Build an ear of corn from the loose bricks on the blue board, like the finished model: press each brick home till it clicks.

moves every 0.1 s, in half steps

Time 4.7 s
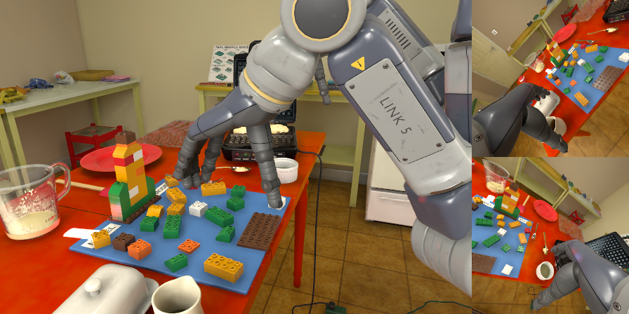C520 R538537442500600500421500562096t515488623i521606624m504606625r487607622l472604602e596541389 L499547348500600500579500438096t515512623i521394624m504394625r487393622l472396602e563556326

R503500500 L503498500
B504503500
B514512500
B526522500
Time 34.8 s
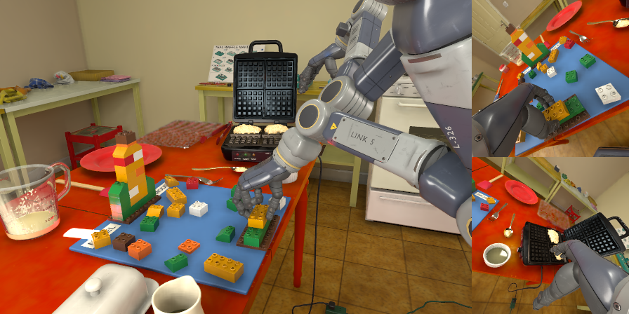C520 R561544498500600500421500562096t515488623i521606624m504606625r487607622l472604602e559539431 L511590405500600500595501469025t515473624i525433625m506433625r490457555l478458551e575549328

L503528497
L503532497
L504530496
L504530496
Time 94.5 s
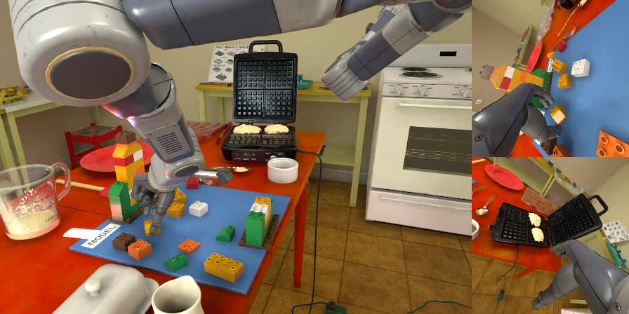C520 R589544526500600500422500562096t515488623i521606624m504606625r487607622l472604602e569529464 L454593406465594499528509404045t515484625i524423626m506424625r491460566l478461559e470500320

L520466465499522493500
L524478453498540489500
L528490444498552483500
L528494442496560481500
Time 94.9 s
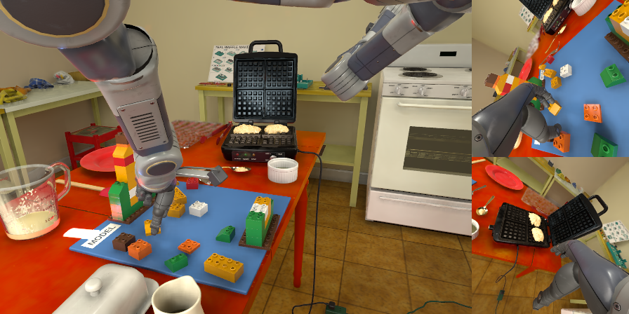C520 R589544526500600500422500562096t515488623i521606624m504606625r487607622l472604602e569529464 L460589396475597507497506400044t515483624i524423626m506424625r491460566l478461559e471488312

L528496444494564481500
L529496446491566481500e495456515
L529496449487564483500e493472522
L527496450486560485500e495492515
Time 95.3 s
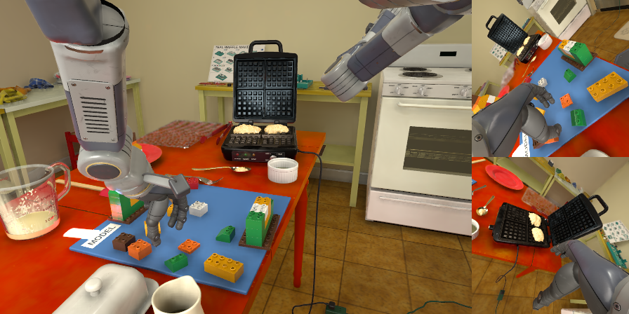C520 R589544526500600500422500562096t515488623i521606624m504606625r487607622l472604602e569530464 L466588386490599509457503410044t515483624i524423626m506424625r491460566l478461559e471478313

L523500457486552488500e497514506
L520508465489544491500e497526506
L515514475490534493500e494528511
Re500502500 L508514488493526495500e495526515
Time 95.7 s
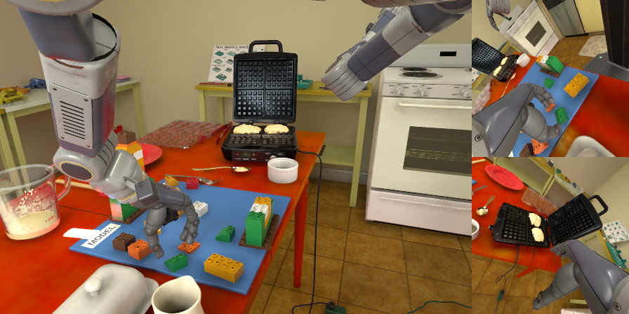C520 R589544525500600500422500562096t515488623i521606624m504606625r487607622l472604602e569530464 L470590378499600502429501429044t515483624i524423626m506424625r491460566l478461559e470482314

L503510494494516497500e497522511
Re497494500 L503506497497508500500e498516504
L503502500
hold
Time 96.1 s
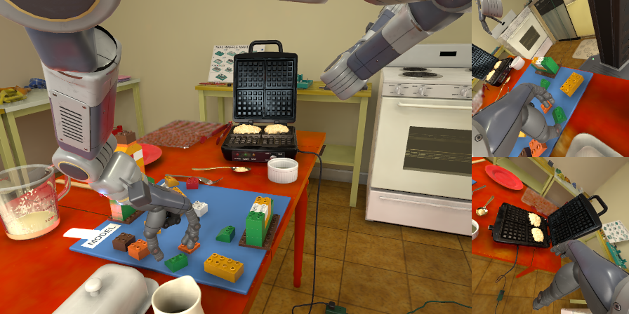C520 R589544526500600500422500562096t515488623i521606624m504606625r487607622l472604602e568529464 L471591377500600500424500435044t515483624i524423626m506424625r491460566l478461559e470485314

hold
hold
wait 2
L503514500e501526499
L503528500e504542496
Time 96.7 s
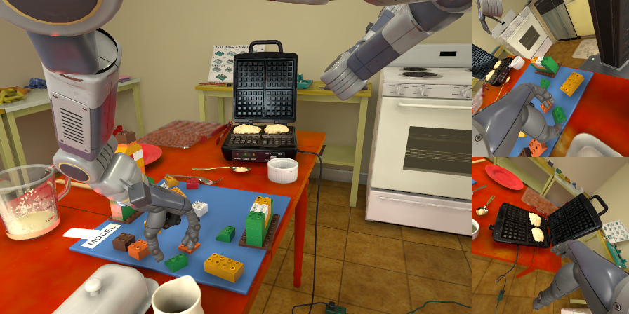C520 R589544526500600500422500562096t515488623i521606624m504606625r487607622l472604602e568529464 L471593378500600500424500435044t515483624i524423626m506424625r491460566l478461559e470487314

L504530499e504542499
L501522499e504532499
L501512499e503522500
L501504499
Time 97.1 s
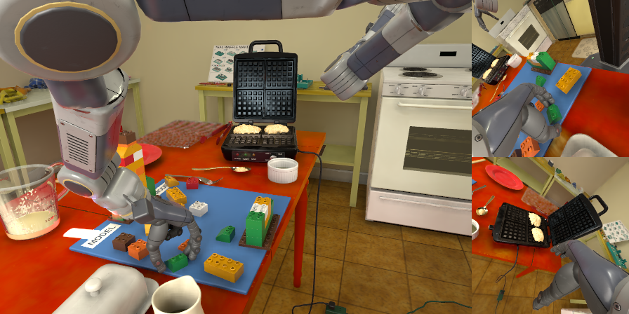C520 R589544526500600500422500562096t515488623i521606624m504606625r487607622l472604602e568529464 L471598378500600500424500435044t515483624i524423626m506424625r491460566l478461559e471494313

L501500499500500500500
hold
hold
Lt500497500i500505499m500504500
Lt500496500i500506499m500505500
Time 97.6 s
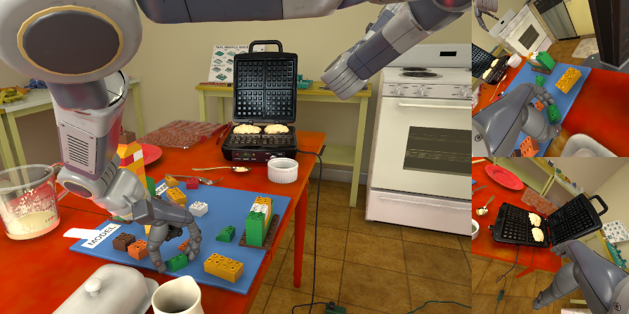C520 R589544526500600500422500562096t515488623i521606624m504606625r487607622l472604602e568529464 L471598378500600500424500435040t516481624i524426625m506426625r491460566l478461559e471494313

Li500505500m500505500
Lt499497500i500504500m500505500
Lt499497500i500504500m500505500
Lt500497500i500504500m500505500
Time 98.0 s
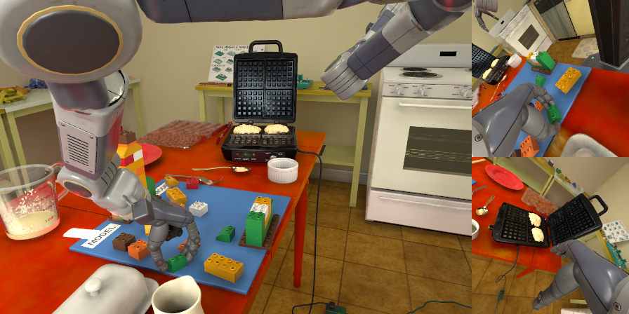C520 R589544526500600500422500562096t515488623i521606624m504606625r487607622l472604602e568529464 L471598378500600500424500435031t515478624i524432625m506433625r491460566l478461559e471494313

Lt500496500i500504500m500505500
Lt500501500i500504500m501500500
Lt501492498i499503499m500504498r500500499
Lt502474493i498510497m499511495r500500497l501500498
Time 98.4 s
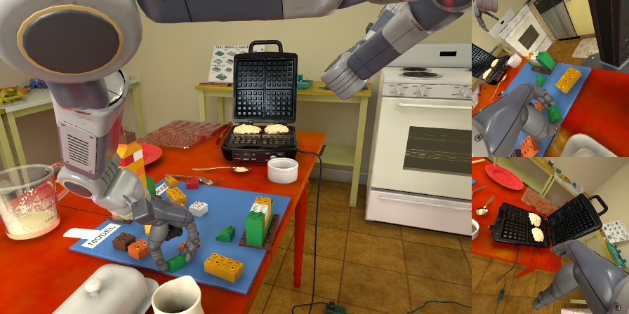C520 R589544526500600500422500562096t515488623i521606624m504606625r487607622l472604602e568529464 L471598378500600500424500435028t515477624i524434625m507434625r491460566l478461559e471494313

Lt505460484i497517494m499518492
Lt505458482i497520493m499520491r500500497l501500497
L503496500t505459481i498522492m499522490r499500497
L503482500l500500498e502498493
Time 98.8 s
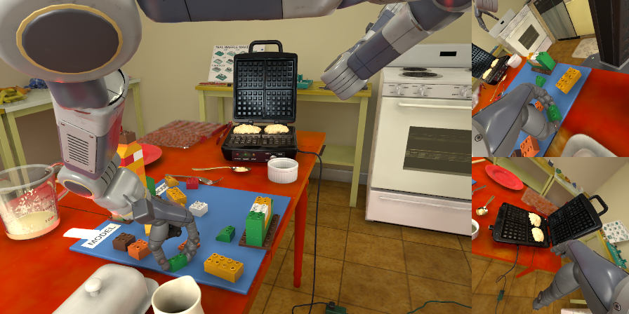C520 R589544526500600500422500562096t515488623i521606624m504606625r487607622l472604602e568529464 L471597378500600500424500435025t515474624i524434625m508434625r490460562l479461556e471494313

L504464502r500500497l500500498e502488487
L519444515500506500500l500499498e497470494
L541434533500514500500r500499497l501499498
L563446553500528500500
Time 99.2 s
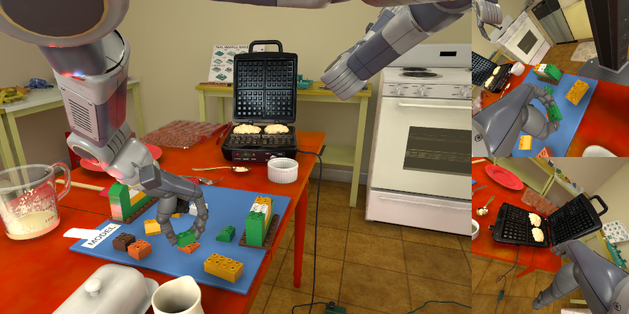C520 R589544525500600500422500562096t515488623i521606624m504606625r487607622l472604602e568529464 L475587381500600500421500439025t515474624i525435625m509434625r490459559l479460554e471487312

L577466568500542500500t506459481m496523489r500499498l500499498
L585476574499550499500
L585476574500552500500
L585476571500554500500r499499499l500499499
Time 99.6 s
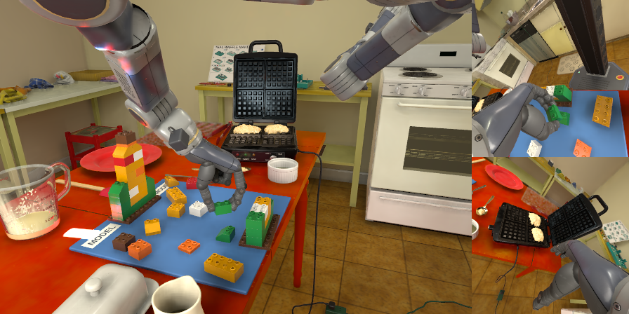C520 R589544526500600500422500562096t515488623i521606624m504606625r487607622l472604602e568529464 L494580399500600500403500475025t515475624i525434625m505435625r490459557l478459552e467484331

L585478568500552500500
L581480567501548499500
L573484561501546499500
L559502549501540499500
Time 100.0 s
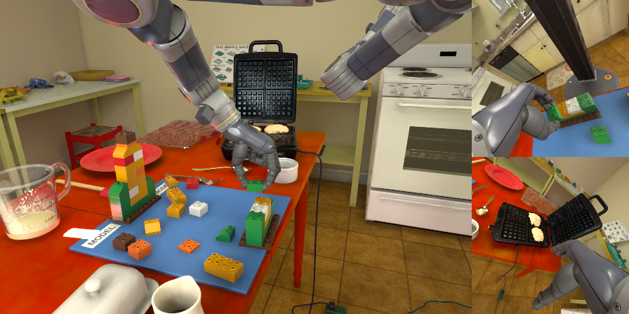C520 R590544526500600500422500562096t515488623i521606624m504606625r487607622l472604602e568529464 L511577413500600500401500512025t515475624i525434625m505435625r490458557l478458551e469484355

L543522534500532500500
L522530518500522500500
L508528506500516500500
L501518499
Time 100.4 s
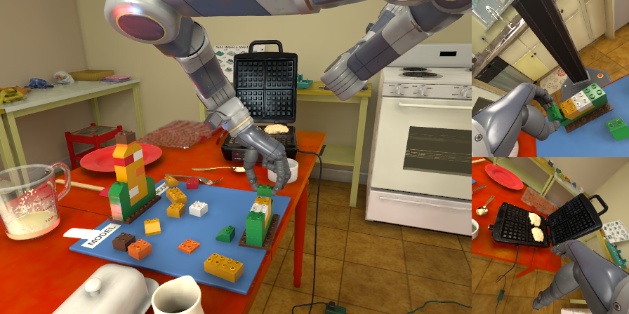C520 R590544526500600500422500562096t515488623i521606624m504606625r487607622l472604602e568529464 L515583417500600499404500527025t515475624i525434625m505435625r490458557l478458551e473490367

L500508497501504501500
L500502497
hold
hold
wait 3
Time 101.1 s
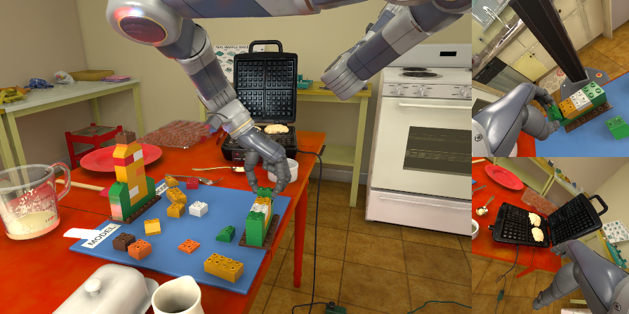C520 R590544526500600500422500562096t515488623i521606624m504606625r487607622l472604602e568529464 L515583417500600500404500528025t515475624i525434625m505435625r490458557l478458551e473490367

L500504492500502500500
L499510487500504500500
L499512490
L500512494m500521490r500499499
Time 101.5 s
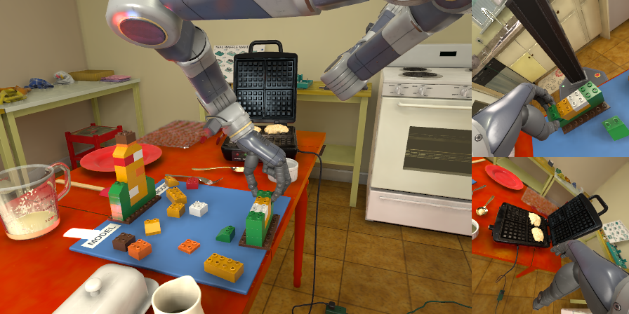C520 R590544526500600500422500562096t515488623i521606624m504606625r487607622l472604602e568529464 L515585416500600500405500530025t515475624i525434625m505435625r490458557l478458551e473491367

L500512497
L501514499
L500518497
L499518499
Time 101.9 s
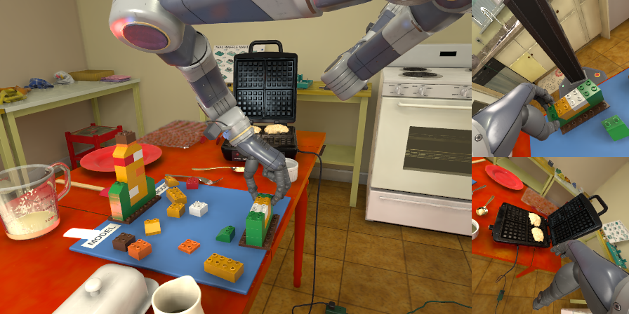C520 R590544526500600500422500562096t515488623i521606624m504606625r487607622l472604602e568529464 L515587415500600500405500530025t515475624i525435625m505435625r490457556l478458551e474493367

L499520499
hold
hold
L500508497t502477493i498511497m500511496
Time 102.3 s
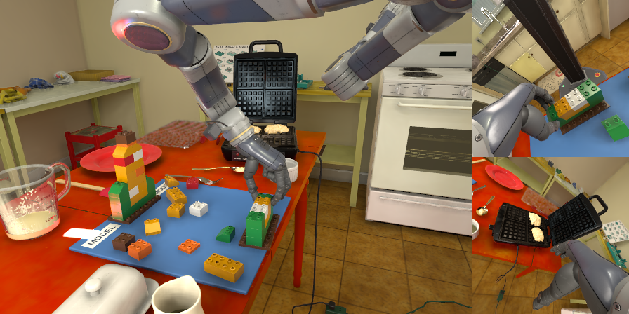C520 R590544526500600500422500562096t515488623i521606624m504606625r487607622l472604602e568529464 L515587415500600500405500530025t515475624i525435625m505435625r490457556l478458551e474493368

L500500497t500500501i500501500m500501500
L500498497t500501500i500499500m500499500
L500496497t500502500i500497500m500497500
L500494497t500502499i500496500m500497500
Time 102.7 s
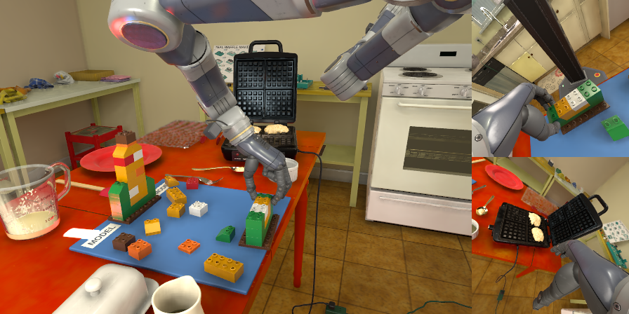C520 R589544526500600500422500562096t515488623i521606624m504606625r487607622l472604602e568529464 L515587415499600500405500530030t515478624i524432625m505433625r490457556l478458551e474492367

L500492497t500507499i500492500m500492500r500501502l500501501
L501486499t500506500i500493500m500492500r500503503l501502505
L500480497t500503500m501494500r500502506l500501503
L497466494501494499500r500501504l501502503
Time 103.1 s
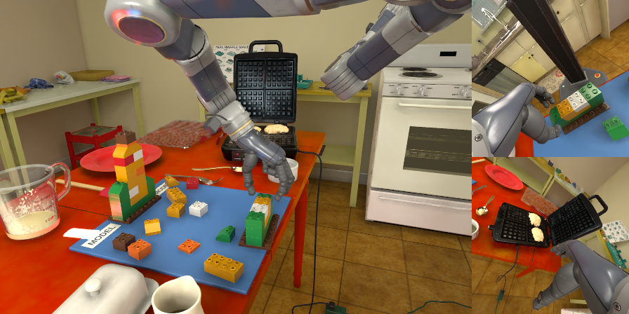C520 R590544526500600500422500562096t515488623i521606624m504606625r487607622l472604602e568529464 L515583415500600500404500529045t514484624i524424625m506424625r490460561l478460555e473490367

L490456490501486499500l501502503
L477462481500470500500r500500502
L466476472500452500500i499500500r500500502l500500502
L459490464500438500500r500500502l500500502
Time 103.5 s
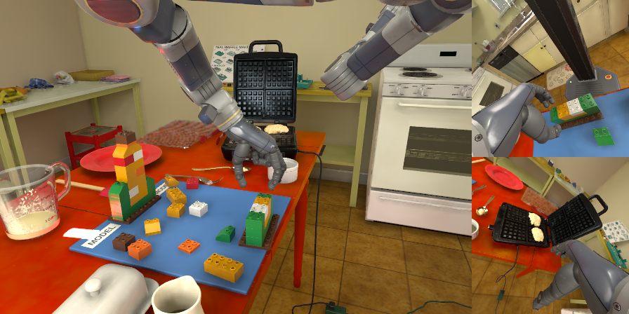C520 R590544526500600500422500562096t515488623i521606624m504606625r487607622l472604602e568529464 L509576411500600500400500502044t515483624i524424625m506424625r490460563l479461558e469484355

L456502464500432500500r500500502
L456508464500430500500r500500502
L457512466500430500500
L460520466500430500500r500500501
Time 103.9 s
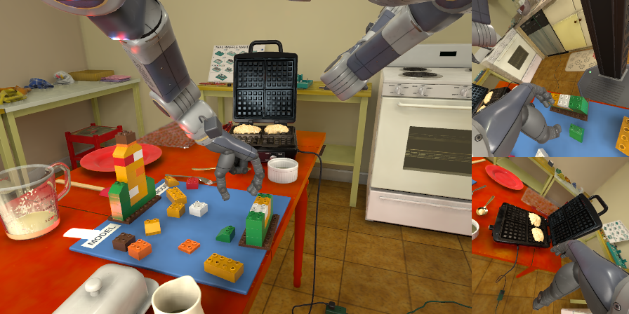C520 R589544526500600500422500562096t515488623i521606624m504606625r487607622l472604602e568529464 L500578404500600500413500451044t515483624i523424625m506424625r490460565l479461559e467481335

L464528470500432500500
L470534476500436500500
L478538482501440501500
L488536490501448501500
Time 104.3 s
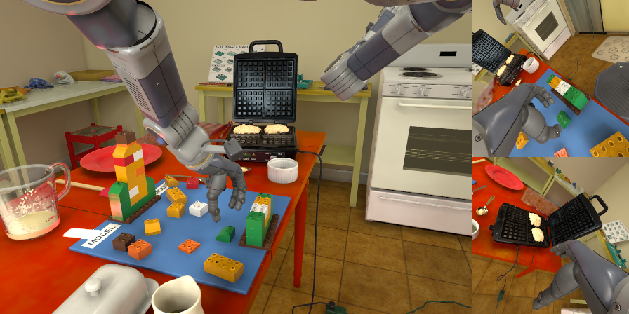C520 R589544526500600500422500562096t515488623i521606624m504606625r487607622l472604602e568529464 L494586399500600499445500416044t515483624i523424625m506424625r490460566l479461559e468482324

L495532494501458501500
L500524497500468500500
L501516499500478500500
L500508500501488501500
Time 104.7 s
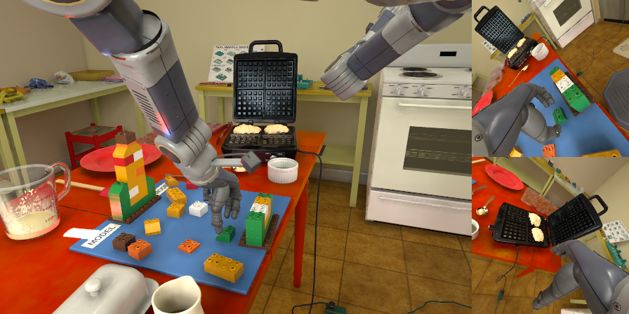C520 R589544526500600500422500562096t515488623i521606624m504606625r487607622l472604602e568529464 L493591399500600500465500406044t515483624i523424625m506424625r490460566l479461559e467482326

hold
L501500499
L501500499500500500500
hold
L501498499
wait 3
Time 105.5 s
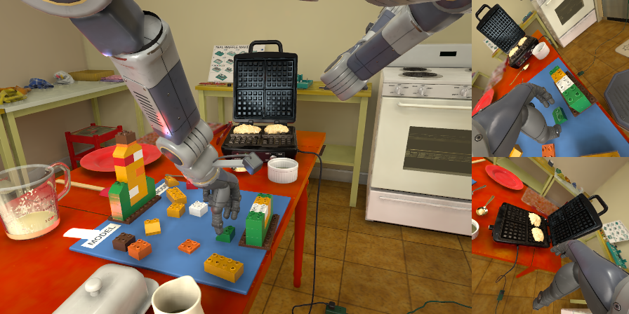C520 R589544526500600500422500562096t515488623i521606624m504606625r487607622l472604602e568529464 L493591399500600500466500406044t515483624i523424625m506424625r490460566l479461559e467482326

L501514499
L503528497
L503530497
L501524499
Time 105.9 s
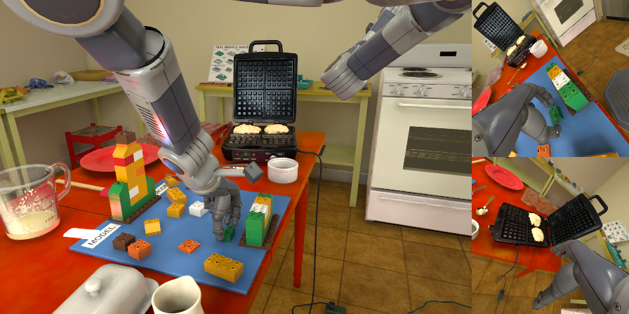C520 R589544526500600500422500562096t515488623i521606624m504606625r487607622l472604602e568529464 L494596399500600500466500406044t515483624i523424625m506424625r490460566l479461559e467487326

L501514499
hold
hold
hold
Lt500495501i500504500m500505500
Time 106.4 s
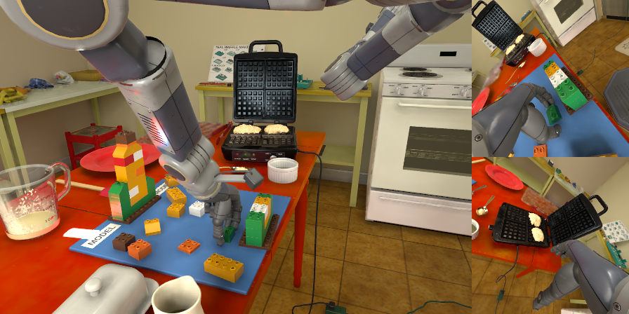C520 R589544526500600500422500562096t515488623i521606624m504606625r487607622l472604602e568529464 L494598399500600500466500406044t515483624i523424625m506424625r490460566l479461559e468489326

hold
Li500504500m500505500
Lt500495500i500504500m500505500
Lt500495500i500504500m500505500
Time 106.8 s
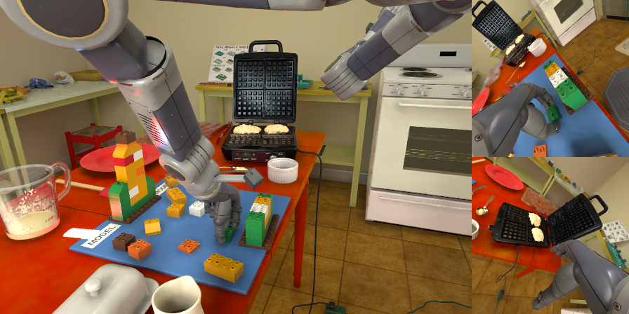C520 R589544526500600500422500562096t515488623i521606624m504606625r487607622l472604602e568529464 L494598399500600500466500406031t515477625i523430625m506431625r490460566l479461559e468488326

Lt500495500i500504500m500505500
Lt500499500i500504500m501500500
Lt501491498m500504499
Lt503474491i499510497m499512495r500499498l500499498
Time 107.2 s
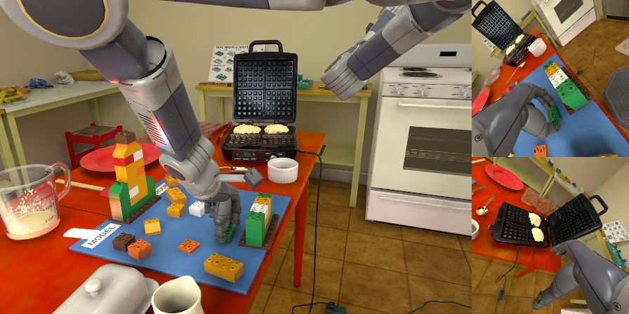C520 R589544526500600500422500562096t515488623i521606624m504606625r487607622l472604602e568529464 L494598399500600500466500406029t515476625i524432626m507432626r490460566l479461559e468488326

Lt505460482i498518493m499519491r500500497l501500497
L501496499t505458480i497521492m499521490r500500497l501499497
L501490499t505459480i497522492m499522490r500500497l501499497
L501482499r500500497
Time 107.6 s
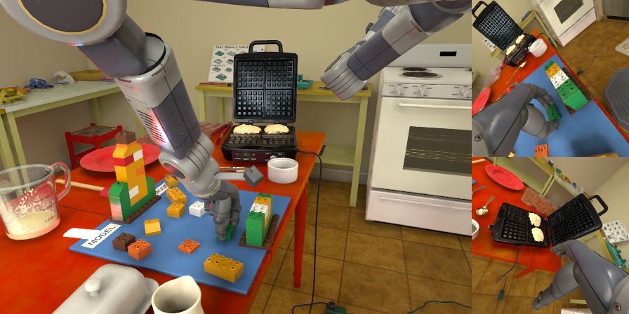C520 R589544526500600500422500562096t515488623i521606624m504606625r487607622l472604602e568529464 L494596399500600500466500406025t515472624i523432625m507433625r490460562l479460555e467488326

L501472499r500500497l500500498
L501464499500494500500r500500497l500500498
L503462497500482500500
L504468499500476500500r500499498l500499498
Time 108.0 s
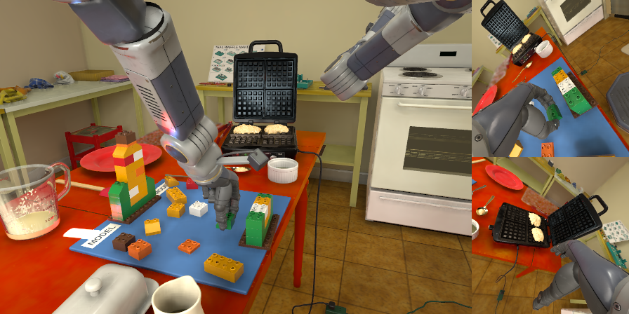C520 R589544526500600500422500562096t515488623i521606624m504606625r487607622l472604602e568529464 L494589399500600500474500403025t515472624i523432625m507433625r490460558l479460553e467479328

L506476500501474499500
L504484499500476500500e501484510
L504488496500476500500t504459480r500499499l500499499
L504488496500476500500
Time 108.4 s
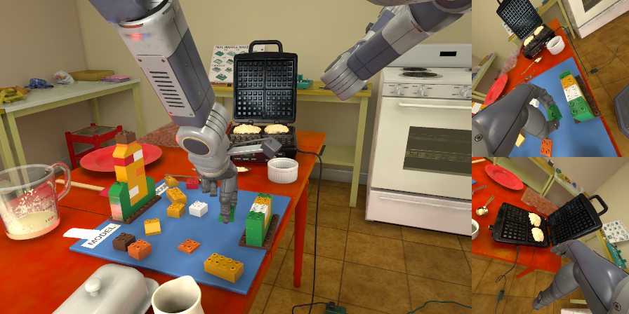C520 R589544526500600500422500562096t515488623i521606624m504606625r487607622l472604602e568529464 L495586399501600500493500400025t515472624i523432625m507433625r490458557l478459551e467474330

L507486496500472500500
L513478496501456501500r499499499e500502500
L520472495501438501500e498528480
Re500498500 L526474490500430500500e498562469
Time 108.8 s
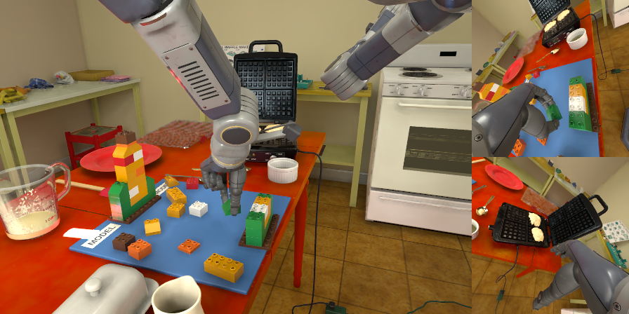C520 R589544526500600500422500562096t515488623i521606624m504606625r487607622l472604602e568529464 L497581398500600501523501403025t515472624i523432625m507433625r490458556l478458551e467475329

L529478487500430500500e501580480
L529480487499428501500e501588507
L530480488499430501500e506592530
L530486488499434501500e513596540
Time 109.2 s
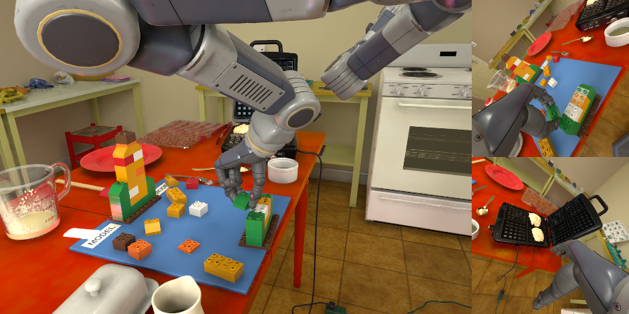C520 R589544525500600500422500562096t515488623i521606624m504606625r487607622l472604602e568529464 L503577396500600500570500428025t515472624i523432625m507433625r490458556l478458551e468494328

L529492490500438500500e522596542
L523502492501446501500e525586539
L516510494500456503500e526570534
L507512496499468501500e519544526
